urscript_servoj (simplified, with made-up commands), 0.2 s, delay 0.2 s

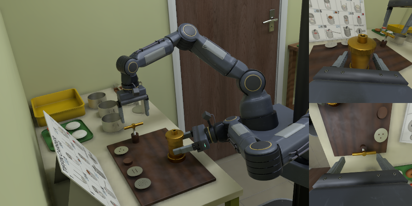R joints 26 42 40 68 -46 84 -75, 566 -301 130, 0 0 -100, 100 0 0, 98. L joints 13 84 56 123 7 -82 101, 482 -96 72, 88 -41 -25, -42 -91 0, 77. Torso joints 456. Base. Camera 933 917 786, -32 -84 -43, -91 40 -10
right: servoj([0.4463, 0.7319, 0.6981, 1.1825, -0.7976, 1.4592, -1.3093])
right: rq_move(27)
left: servoj([0.2192, 1.4635, 0.9856, 2.1511, 0.1142, -1.4325, 1.7598])
left: rq_move(76)
set_torso([0.456])
set_base([0.000, 0.000, 0.0000])

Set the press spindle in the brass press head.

right: servoj([0.4536, 0.7387, 0.6988, 1.1716, -0.8011, 1.4608, -1.3472])
left: servoj([0.2183, 1.4637, 0.9860, 2.1499, 0.1146, -1.4329, 1.7594])
